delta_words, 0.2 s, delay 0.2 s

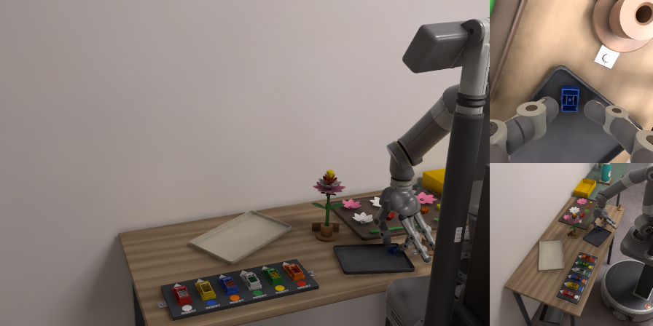R 442 803 1432, 0 100 0, 65 0 -76, 27, tips 0 -26 176, 30 123 159, 0 24 178, -30 125 157. Camera 845, 0 36 93, 100 0 0

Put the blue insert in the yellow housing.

R left 1 down 15 away 1 open 1t500500500i500502498m500501500r500500500
